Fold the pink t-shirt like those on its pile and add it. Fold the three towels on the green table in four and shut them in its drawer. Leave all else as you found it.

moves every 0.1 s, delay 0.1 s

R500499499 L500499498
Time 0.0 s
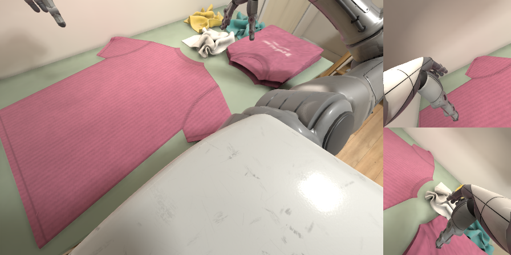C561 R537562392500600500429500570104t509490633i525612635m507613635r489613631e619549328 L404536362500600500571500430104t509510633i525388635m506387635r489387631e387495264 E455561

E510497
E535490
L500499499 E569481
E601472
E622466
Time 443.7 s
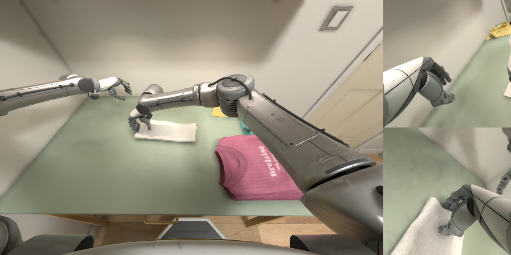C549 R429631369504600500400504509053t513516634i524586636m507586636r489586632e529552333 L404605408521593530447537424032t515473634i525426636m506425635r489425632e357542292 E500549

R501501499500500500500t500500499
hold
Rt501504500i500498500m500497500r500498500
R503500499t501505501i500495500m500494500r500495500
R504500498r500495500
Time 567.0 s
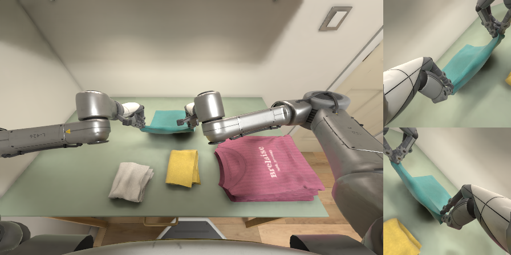C549 R495605352500600505469495595000t517541633i526554636m503549634r489549630e593562327 L439605352500600505469505405000t517457632i524450634m503450635r489450631e352558283 E500549

Rt504531485 Lt502475488
Rt504531485 Lt502475488
Rt504531485 Lt502475488
Rt504531485 Lt502475488
Rt504531485 Lt502475488
Rt504531485 Lt502475488
Rt504531485 Lt502475488
Rt504531485 Lt502475488
Rt504531485 Lt502475488
Rt504531485 Lt502475488
Rt504531485 Lt502475488
Rt504531485 Lt502475488
Rt504531485 Lt502475488
Rt504531485 Lt502475488
Rt504531485 Lt502475488
Rt504531485 Lt502475488
Rt504531485 Lt502475488
Rt504531485 Lt502475488
Rt504531485 Lt502475488
Rt504531485 Lt502475488
Rt504531485 Lt502475488
Rt504531485 Lt502475488
Rt504531485 Lt502475488
Rt504531485 Lt502475488
Rt504531485 Lt502475488
Rt504531485 Lt502475488
Rt504531485 Lt502475488
Rt504531485 Lt502475488
Rt504531485 Lt502475488
Rt504531485 Lt502475488
Rt504531485 Lt502475488
Rt504531485 Lt502475488
Rt504531485 Lt502475488
R501499500t504531485 L501499500t502475488
R501498505t504531485 L501498505t502475488
R502498510501500500500t504531485 L501498511t502475488
R502498515502500500500t504531485 L501498517501500500500t502475488
R502498519502500500500t504531485 L502498521502499500500t502475488
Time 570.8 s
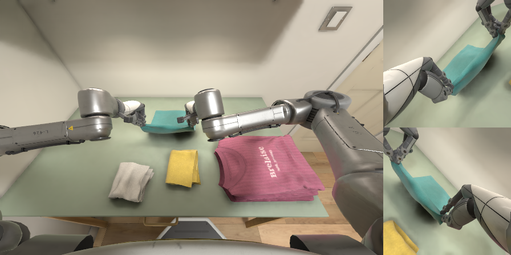C548 R496604356500600506469494595000t517541633i526554636m503549634r489549630e593561327 L440604356500600506469505405000t517457632i524450634m503450635r489450631e353559286 E500549

R502498522502500500500t504531485 L502498523503499500500t502475488
R503499524503500501500t504531485e501496500 L501499525503500501500t502475488
R503500524503500501500t504531485 L501500526503500501500t502475488
R502501524504500500500t504531485 L501501526504500500500t502475488
R502503524504500500500t504531485 L501503525504500500500t502475488
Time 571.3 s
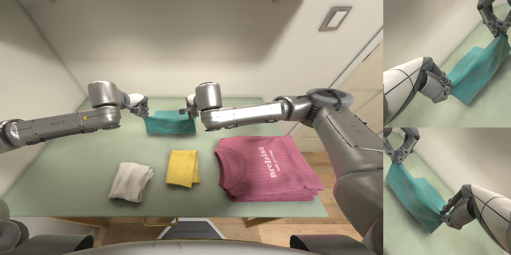C549 R496604367500600510469491595000t517541633i526554636m503549634r489549630e593560327 L440605368499600509469509405000t517457632i524450634m503450635r489450631e357561291 E500549

R502505524504500500500t504531485 L501504525504500500500t502475488
R502506524504500501500t504531485 L501505525504500500500t502475488
R502507523504500501500t504531485 L501507524504500500500t502475488
R502508522504500500500t504531485 L501509524505500500500t502475488e510510509
R502510522504500500500t504531485 L501510523505499500500t502475488
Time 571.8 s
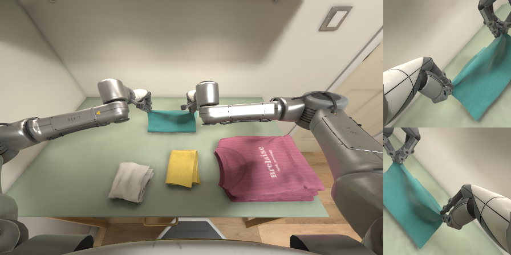C549 R496608380500599516469485594000t517541633i526554636m503549634r489549630e592562327 L441608382500599515469515406000t517457632i524450634m503450635r489450631e361566295 E500549

R502513521504500500500t504531485 L501512522504500500500t502475488
R502515520504500500500t504531485e495509500 L501514521504500500500t502475488
R502515520504500500500t504531485e495509500 L501516521504500500500t502475488
R502516520504500501500t504531485e495511499 L501516520504500500500t502475488
R502518519504500501500t504531485 L501517520504500500500t502475488
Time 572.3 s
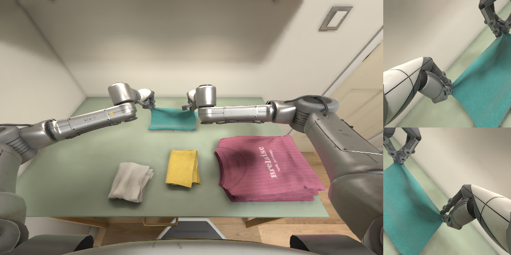C549 R497615392500598522469479593000t517541633i526554636m503549634r489549630e589566327 L441615395500598522469521407000t517457632i524450634m503450635r489450631e367572299 E500549

R502519517503500500500t504531485 L501519518t502475488
R501518512502500500500t504531485 L500519513503499501500t502475488
R501516506502500500500t504531485 L500516507t502475488
R501513502t504531485 L500513502t502475488
R501509500t504531485 L500509499t502475488
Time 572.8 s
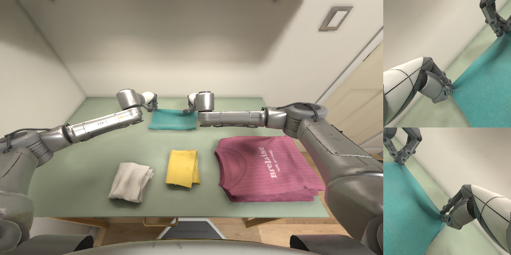C549 R497625399500597526469476592000t517541633i526554636m503549634r489549630e586573326 L441625402499597525470524408000t517457632i524450634m503450635r489450631e372580301 E500549

R501505499t504531485 L500504499t502475488
Rt504531485 Lt502475488
Rt504531485 L500499499t502475488
Rt504531485 Lt502475488
Rt504531485 Lt502475488
Rt504531485 Lt502475488
Rt504531485 Lt502475488
Rt504531485 Lt502475488
Rt504531485 Lt502475488
Rt504531485 Lt502475488
Rt504531485 Lt502475488
Rt504531485 Lt502475488
Rt504531485 Lt502475488
Rt504531485 Lt502475488
Rt504531485 Lt502475488
Rt504531485 Lt502475488
Rt504531485 Lt502475488
Rt504531485 Lt502475488
Rt504531485 Lt502475488i495517491
Rt502521490i496487494m503498498r500509502 Lt501484493i498507496m503503497r500492501
R501499500t499499498i500508500m503515501r500519503 Lt498504500i502486502m503486501r500480502
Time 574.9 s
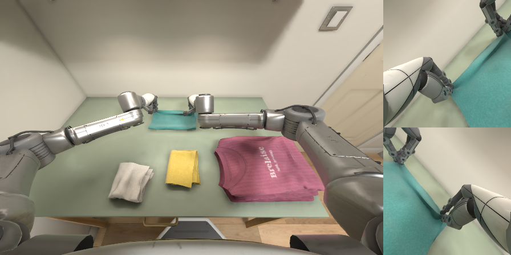C549 R497626399500597526469476592000t517541633i526554636m503549634r489549630e586574326 L441626402499597526470524408000t517457632i524450634m503450635r489450631e373581301 E500549

R501499500499500500500t497482501i499524500m502528502r499531502 L501499500499500500500t496520502i502473501m502476501r500471501
Rt496477501i498525499m501526501r500523500 Lt495526503i500472501m502473500r500480500
R500498500t496479502i497523498m501519500r500511498 L501498500t496522503i499476499m502478499r500491499
R501498500499500500500t499491500i497515497m501516498r501505499 L501498500499500500500t498509501i498487499m501489499r500494499
Rt500498500m501512498 Lt500501500m500497500
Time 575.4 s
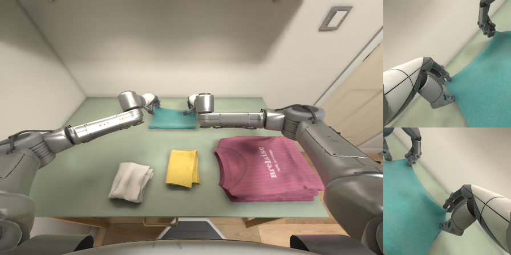C549 R497626400500597525469477592045t514520634i525583635m506579635r488579632e586573326 L441626402499597525470523408046t513481634i525418635m507418635r489422632e373580301 E500549

Ri498504499m501509499r500503500 L501498500499500500500
R500499500499500500500t501504500i499504501m500507500r500502500
Rt501513499i500494502m500498502 L500498500499500500500i499501500m500501500
R500498500499500501500t502524495i500486501m500492501 Lt500496500i500500501r500503500
Rt503533490i500478498m500487499 Lt501492499i500503500m500502499
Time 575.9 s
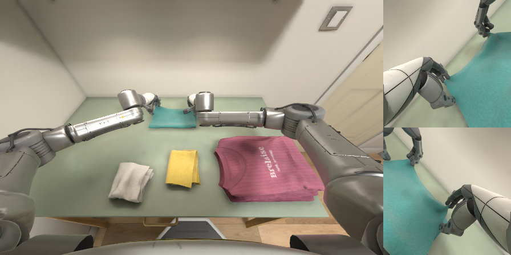C549 R497626400500597523469478593046t515527634i524589635m506588635r489583632e586573327 L441626403500597523470521407048t514480634i524415635m506417635r489418631e373579302 E500549

R501499500499500500500t498489501i501496500m500495500 L501498500499500500500t501487498i500505500m500503499
Ri501504501m500500501 Lt501490498i500506499r500502500
R501498500 Lt500496500i500503500m500502500r500502500
R501498499499500500500 L501498499499500500500t499501501r500503500
Lt499503501m500501501r500503500
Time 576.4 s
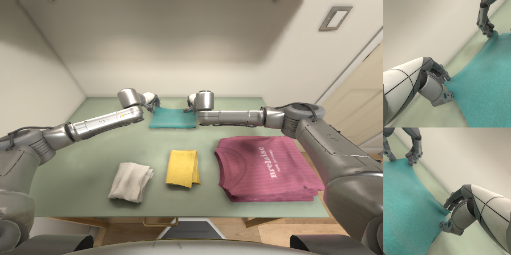C549 R497626400500598522469479593042t514523634i524581635m506582635r489583632e585572327 L441626403500598521470520407031t516468632i524421635m506420634r489422631e373579303 E500549

Lt498511501i500498501m500498501r500495500
hold
Lr500495500
hold
hold
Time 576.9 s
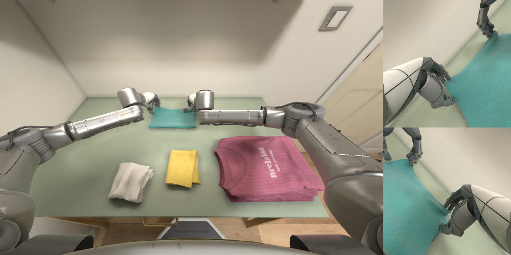C549 R497626400500598521469480593045t514520634i524582635m506582635r489583632e585572327 L441626403500598521470519407045t514479634i525419636m506419635r489418631e373578303 E500549

L501499500
R502499500 L502499499
hold
R501499499
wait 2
R501492499500499500500 L501492499500501500500
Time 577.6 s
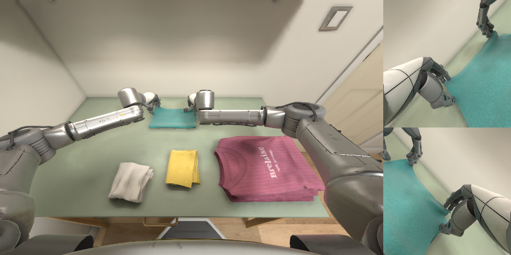C549 R497626400500598521469480593045t514520634i524582635m506582635r489583632e585572327 L441626403500598521470519407045t514480634i525419636m506419635r489418631e373578303 E500549

R501485499500497500500e502486504 L500485499500502500500
R500479499500495499500 L499479499500502501500
R500478499500493498500 L497477499501503501500
R498479498500490498500 L496476499501504501500e493482501
R497481497499486498500 L493478499502505501500e492481500
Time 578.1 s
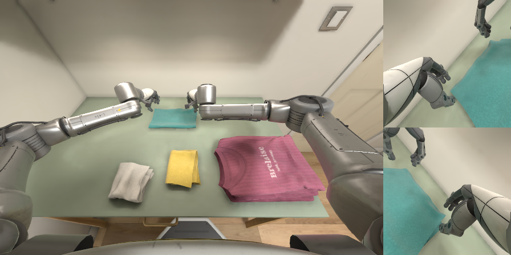C549 R497619400500598521462481591045t514520634i524582635m506582635r489583632e587565328 L441619403500598521466520408045t514480634i525419636m506419635r489418631e371573304 E500549

R495484494499484497500 L490481498502506501500
R493486492499484497500 L486483498502506501500
R490488490499485497500 L483484497502505501500
R488489489499485497500 L481486497502505502500
R488492488498486498500 L480490497502505502500
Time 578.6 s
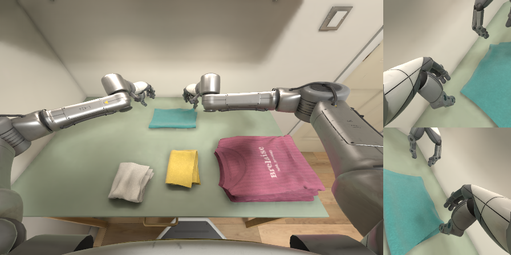C549 R493611397500598519436485576045t514520634i524582635m506582635r489583632e589553330 L433608403500597525456522413045t514480634i525419636m506419635r489418631e364563300 E500549

R489494489498488498500 L482493498502505501500
R491496491499491499500 L485496498
R494498493500493499500 L489498498501502500500
R498499495
R500499498
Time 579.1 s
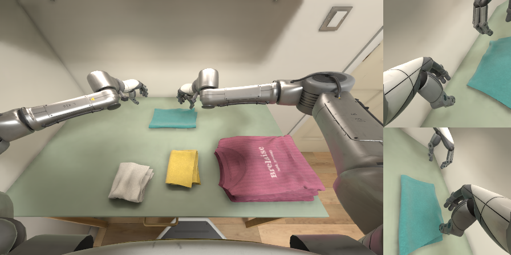C549 R488609393500598518423488563045t514520634i524582635m506582635r489583632e588549331 L425606402500596528450524417045t514480634i525419636m506419635r489418631e360559296 E500549

L501499499
hold
R502499498 L502499499t500501500i500499500m500499500r500499500
R506497495499499501500 L507499497499503500500
R512495492 L514499495498507500500
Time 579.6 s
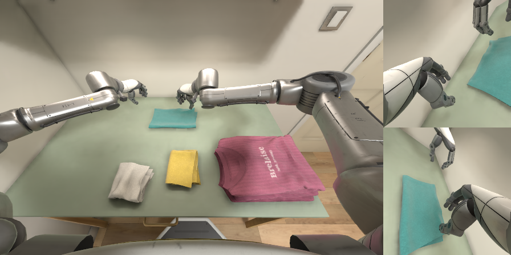C549 R488609392500598518423488563045t514520634i524582635m506582635r489583632e588549331 L425606402500596528451524417045t514480634i525418636m506418635r489418631e360559296 E500549

R518493488499498502500 L521498492497510499500
R522492484498497504500e524492490 L527499491497513499500
R526491483498497504500e528489487 L532500490496515499500
R528491482498497504500 L534502490495516498500
R529492481497497504500 L535502490495516498500
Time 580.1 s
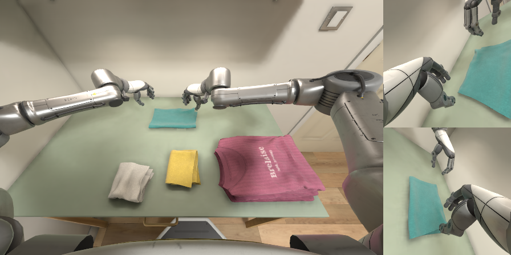C549 R498605385494599515421486560045t514520634i524582635m506582635r489583632e603544324 L438607398507598521433520428047t514480634i525418636m506418636r489417631e364553302 E500549

R528492480497497504500 L534503491495516498500
R528493480497497504500 L535503492495516498500e520493522
R528493481497497504500 L535504493496516499500
R527493481 L535504493497516501500
R526494480499499501500 L536505493497515503500
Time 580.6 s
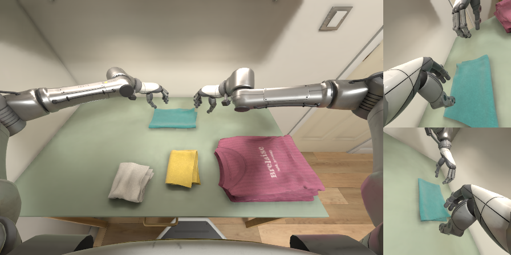C549 R512601376486598511419483557045t514520634i524582635m506582635r489583632e618540313 L457610394514599510415517449047t514480634i525418636m506418636r489417631e373551312 E500549

R525494480 L536506494498514504500
R526494480 L536508494498513504500
R526494480 L536509495499513505500
R525494480 L536511495499514505500e536505522
R524495480 L537512495499514505500e538505521
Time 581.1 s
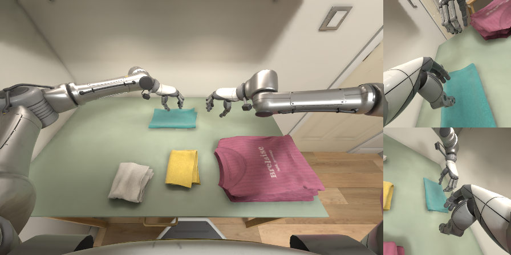C549 R526599366486598511419482556045t514520634i524582635m506582635r489583632e629535301 L475614391508600504404509472047t514480634i525418636m506418636r489417631e388554323 E500549

R524495480 L536513496499513504500e540507520
R522496482 L533512497499512504500
R518496484 L528511497499511504500
R513498487 L521509498500508503500
R508498491 L514505498500505501500
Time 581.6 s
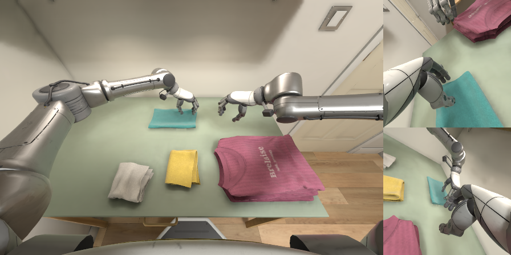C549 R537596357485598511419482556045t514520634i524582635m506582635r489583632e636530289 L492621390501600500400501494047t514480634i525418636m506418636r489417631e406557331 E500549

R503499495 L506502499500503501500
R500499498 L502500499
hold
hold
hold
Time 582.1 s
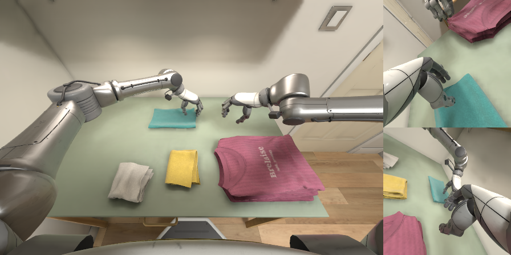C549 R539596355486598510419482556045t514520634i524582635m506582635r489583632e637529288 L495622390499600500400499498047t514480634i525418636m506418636r489417631e408558331 E500549

hold
R498499498 L498499499
L497499499
R498499499
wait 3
L499503499
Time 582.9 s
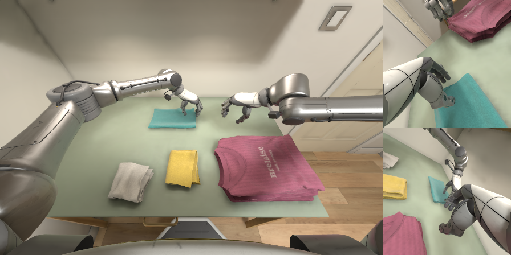C549 R539596355486598510419482556045t514520634i524582635m506582635r489583632e637530288 L494623390499600500400499498047t514480634i525418636m506418636r489417631e408558331 E500549

L500506499
L500510499500500501500
L501512499500500502500
L501513499500500503500
L500512499
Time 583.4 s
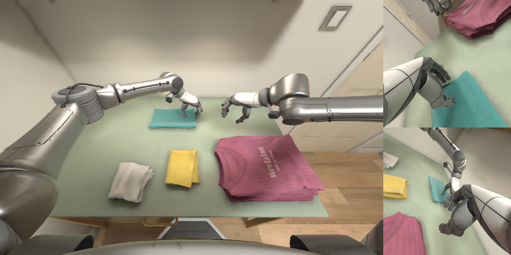C549 R539596355486598510419483556045t514520634i524582635m506582635r489583632e637530288 L495628390497600500400497498047t514480634i525418636m506418636r489417631e410560331 E500549

L499510499501500502500
L499507498
L500503498
hold
hold
hold
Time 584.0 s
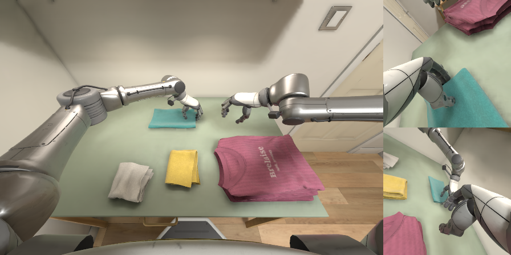C549 R539596355486598510419482556045t514520634i524582635m506582635r489583632e637530288 L495631390495600501400495498047t513481634i525418636m506418635r489417631e411562332 E500549

L498501499t501497500i500504499m500503500r500504500
L496501499t501495500i500506499m500504500r500505500
Li500505500r500505500
L496501498t501496500i500504500m500504500r500505500
L495501498t501496500i500504500m500504500r500505500
L495501498i500505500m500504500r500505500
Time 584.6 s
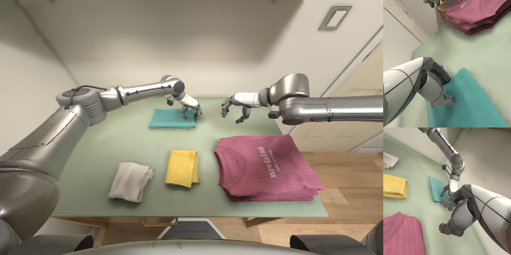C549 R539596355486598510419482556045t514520634i524582635m506582635r489583632e637530288 L494631390495600501400495498038t514477634i525424635m506422635r489424631e410562331 E500549

L496501498t501496500m500504500r500505500
L496501498i500504500m500504500r500505500
L495501498t501497500i500505500m500504500r500505500
L495501498t501497500m500504500r500505500
L495501499t500497500i500505500m500504500r500505500
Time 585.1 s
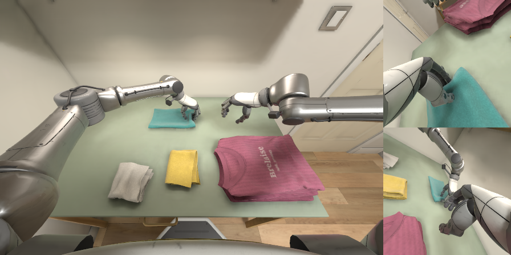C549 R539596355486598510419482556045t514520634i524582635m506582635r489583632e637530288 L492631390495600501400495498026t515471634i525431635m506428635r489431631e409562331 E500549

L496501499t500497501i500505500m500504501r500505500
L496501498t500498501i500505500m500504501r500505500
L495501498t500497500i500505500m500504500r500506500
L495502498t501496500i500506500m500506500r500506500e500499500
L495502498t501496500i500506500m500506500r500506500
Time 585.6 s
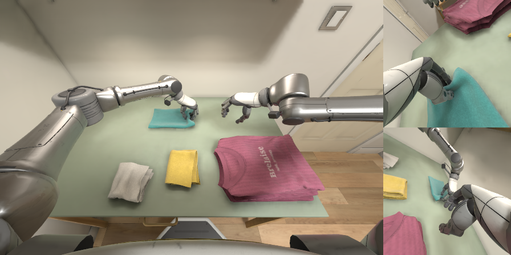C549 R539596355486598510419482556045t514520634i524582635m506582635r489583632e637530288 L491631390495600501400495498015t516466634i525437636m506433636r489439632e408561331 E500549

L495501498i500507500m500506500r500506499
L495502498t501495500i500508499m500506499r500507499
L495502499t501494500i500509498m500507499
L496502499i499504498m500507499
Lt500498499m500507499
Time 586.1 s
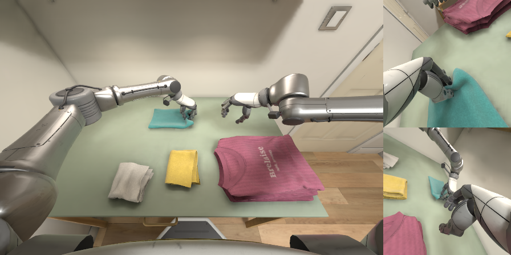C548 R538597355486598510419482556045t514520634i524582635m506582635r489583632e637530288 L490631390495600501400495498009t516465635i526441637m506439636r489446632e407561331 E500549

Lm500505499
Lt502482495i497512496m500506497
Lt504469489i496519493m500509495
Lt505460482i495524490m499511493
Lt505462482
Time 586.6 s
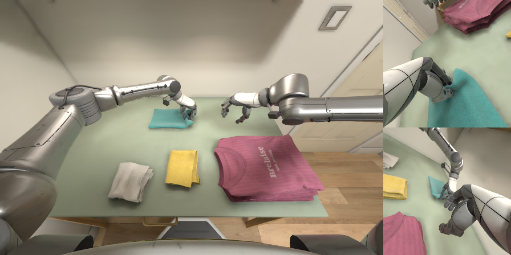C548 R538597355486598510419482556045t514520634i524582635m506582635r489583632e637530288 L490631390495600501400495498005t516463635i525442636m507441636r489447632e407561331 E500549

Lt505463482m499512494
Lt505463482
Lt505463482i495524489
Lt505463482
L496498499500500498500t505462482
L495494499500500496500t505462482
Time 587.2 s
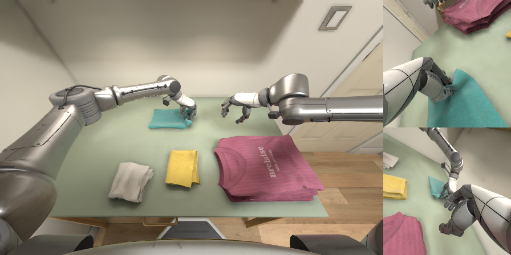C548 R538597355486598510419482556045t514520634i524582635m506582635r489583632e637530288 L490631390495600500400495498003t517461635i525442637m507442636r489447632e407561330 E500549

L493489500500499494500t505462482i495524489
L492485499500500493500t505462482m498512494
L491483499500500492500t505462482
L489484499500500492500t505463482
L488485499500500493500t505463483i494525489
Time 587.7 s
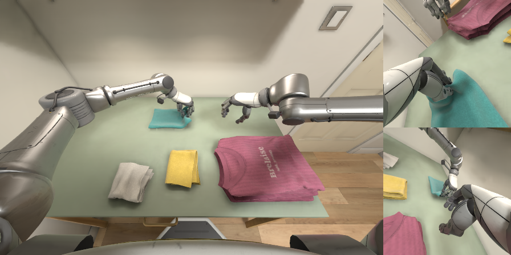C549 R539596355486598510419482556045t514520634i524582635m506582635r489583632e637530288 L487625390507600501400507498003t517461635i525442637m505441636r489447632e399562327 E500549

L489487499500500494500t505463483
L491491498500500496500t505463483
L493494499500500497500t505462482
Lt505462482m500513493
Lt505462482
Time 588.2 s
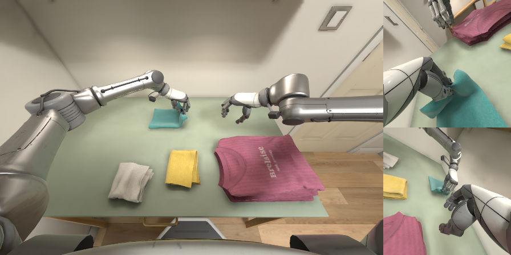C549 R539596355486598510419482556045t514520634i524582635m506582635r489583632e637530288 L483620390515599501401515498003t517461635i526443636m505441636r489447631e395562325 E500549

L499499499t505462482
Lt505462482
Lt505462482
Lt505462482
L499498499t505462482
L494496499500500498500t505462482
L489493499500500495500t505462482
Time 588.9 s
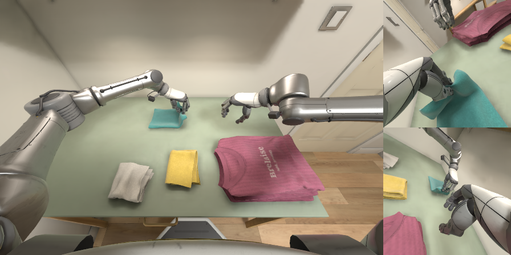C549 R539597355486598510419482556045t514520634i524582635m506582635r489583632e637530288 L482619390516599500401516498002t517461635i526443636m505441636r489448631e394562324 E500549

L483491499500500492500t505462482
L478491499500500491500t505462482e485505490
L474494499500500490500t505462482
L473497499500500490500t505462482
L472499499500500490500t505463482
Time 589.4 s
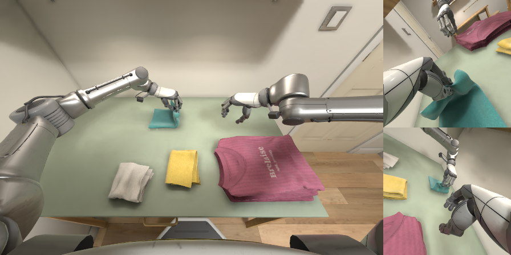C549 R539597355486598510419482556045t514520634i524582635m506582635r489583632e637530288 L473616390530595501405530498002t517460635i526443636m505441636r489448631e387564320 E500549

L472500499500500490500t505463482
L471502498500500490500t505463482
L473503498500500491500t505463482
L477506499500500492500t505463482e497510494
L481508499500500493500t505463482
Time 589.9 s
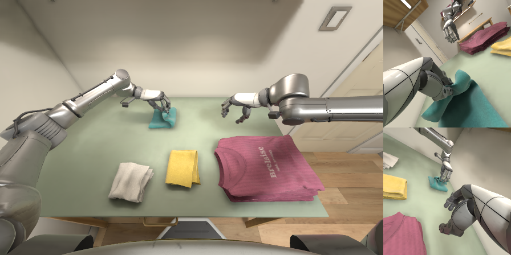C549 R539596355486598510419483556045t514520634i524582635m506582635r489583632e637530288 L458617390547588502412547498002t517460635i526443637m505441636r489448631e380573312 E500549

L486508499499500495500t505463482
L490506499500500497500t505463482
Lt505463482
Lt505463482
Lt505463482
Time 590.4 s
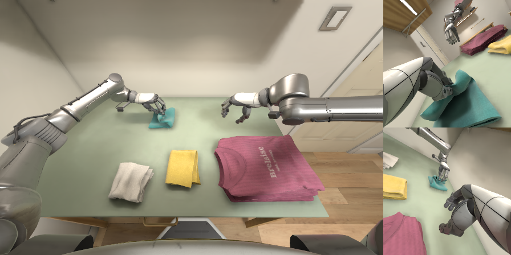C549 R539596355486598510419483556045t514520634i524582635m506582635r489583632e637530288 L454620389551586502414551498001t517460635i526443637m505441636r489448631e379575310 E500549

Lt505463482
Lt505463482
Lt505463482
Lt505463482
L501499499t505463482
Lt505463482
Lt505463482
Lt505463482
Lt505463482
L498501499500500499500t505463482
L495504498500500498500t505463482
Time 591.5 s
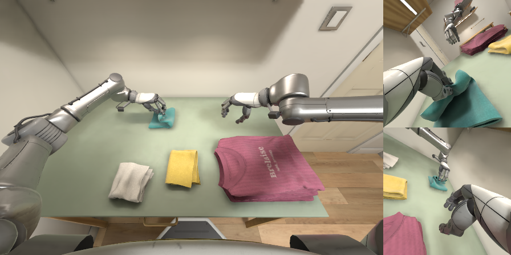C549 R539596355486598510419483556045t514520634i524582635m506582635r489583632e637530288 L454620390551586502414551498001t517460635i526443637m505441636r489448631e379576310 E500549

L494507498500500497500t505463482
L493507498500500496500t505463482
L493507498500500496500t505463482
L494507498500500497500t505463482
L496506498500500498500t505464482
